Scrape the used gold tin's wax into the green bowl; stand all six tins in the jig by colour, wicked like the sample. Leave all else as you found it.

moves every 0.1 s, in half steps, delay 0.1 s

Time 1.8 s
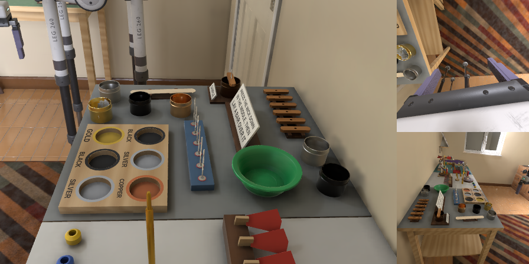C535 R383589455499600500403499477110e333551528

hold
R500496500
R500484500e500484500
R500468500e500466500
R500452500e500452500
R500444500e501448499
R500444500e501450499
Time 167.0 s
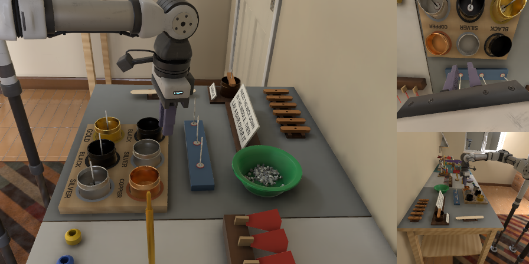C535 R494601404493600498468500595022e410536378

R585500498502500490500
R562500499502500493500
R543500499500500494500
R520498498
R507498499500500497500
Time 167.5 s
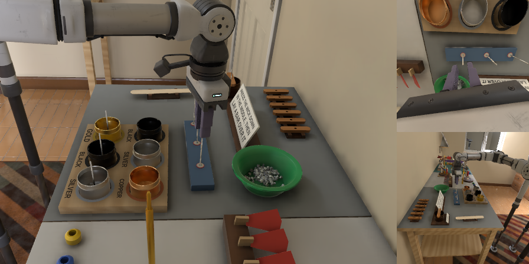C535 R511601403499600500468500595022e424538382

hold
hold
hold
R500516500
R499532501
R499544501
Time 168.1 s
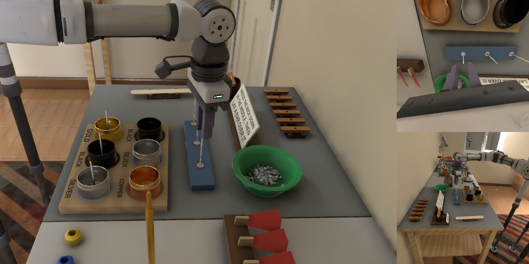C535 R512602403500600500468500595022e424538382

R497542500
R499534501
R497524500
R499512501
R500504500
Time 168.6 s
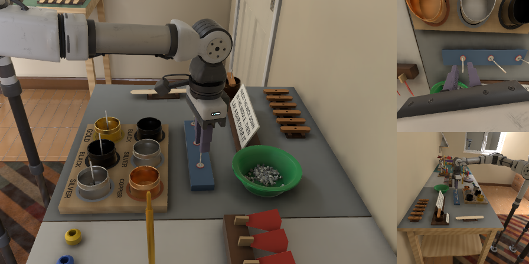C535 R511611404500600500468500595022e424543381

hold
R500500500500500500478
hold
hold
hold
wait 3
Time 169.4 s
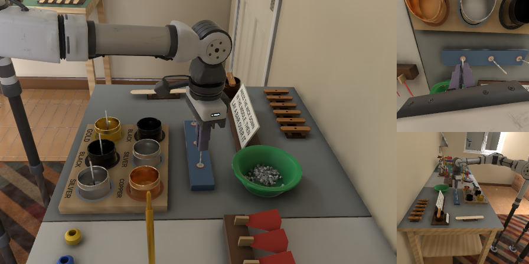C535 R511611404500600500468500595002e424543381

hold
hold
hold
R490480493
R475462482
R450452464
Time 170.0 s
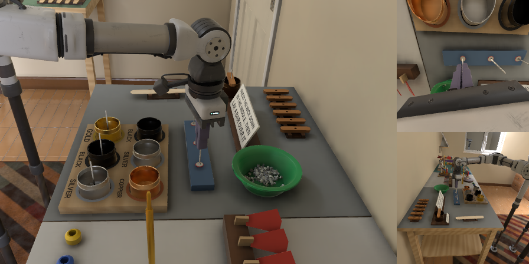C535 R510609403500600500468500595001e424543381

R430456451
R417464443e409486478
R414474443
R420488446
R432494454
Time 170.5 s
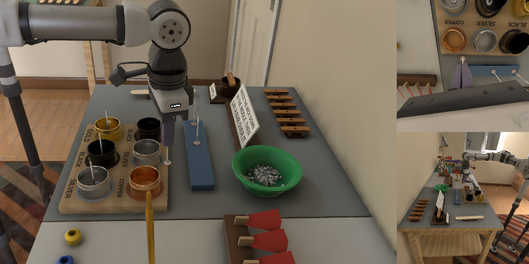C535 R491600390500600500468500595001e405538376

R452502466
R468504478
R483504488
hold
hold
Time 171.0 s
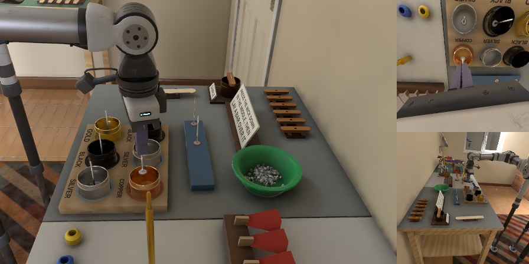C535 R482600384500600500468500595001e392537376

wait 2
R503518500
R506538500
R504550502
R503548500
R501538501
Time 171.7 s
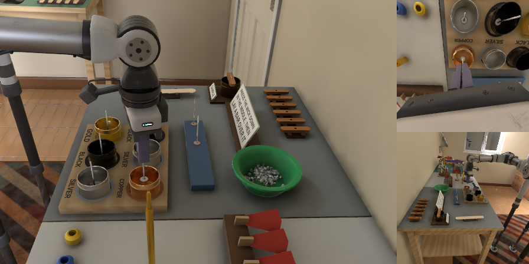C535 R482606384500600500468500595001e393540375

R500528500
R500520500
R500516500
hold
R500506500
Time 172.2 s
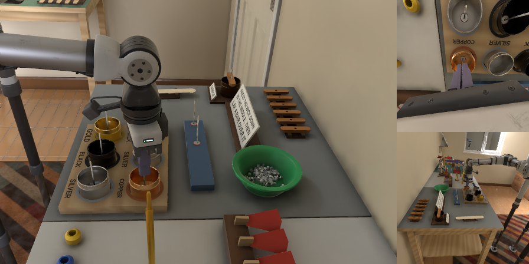C535 R483613384500600500468500595001e394543375

hold
hold
R500504500500500500521
R500502500
hold
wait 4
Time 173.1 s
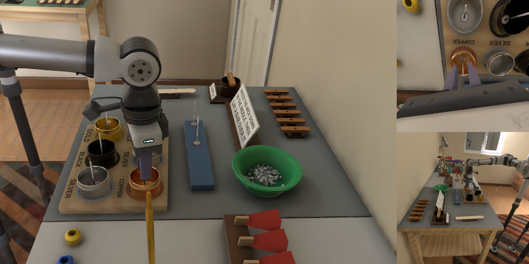C535 R483613384500600500468500595022e394543375

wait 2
R500488500
R500476500
R500460500
R504454507
R524456535
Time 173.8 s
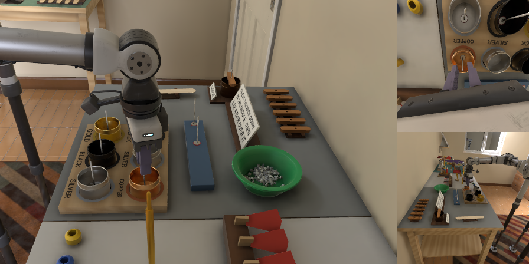C535 R483609384500600500468500595022e393541375

R547466571
R562480593
R566492600
R566496600e589508516
R564498599e591510522
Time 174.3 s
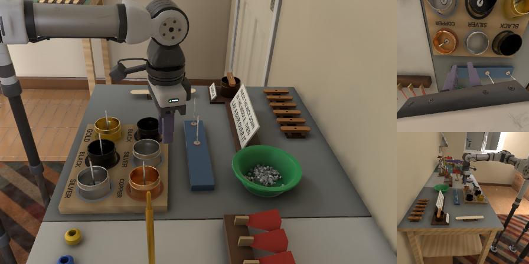C535 R494602400500600500468500595022e407537377

R560498591e583502524
R552498580e573498525
R539498559
R525498539
R512500519
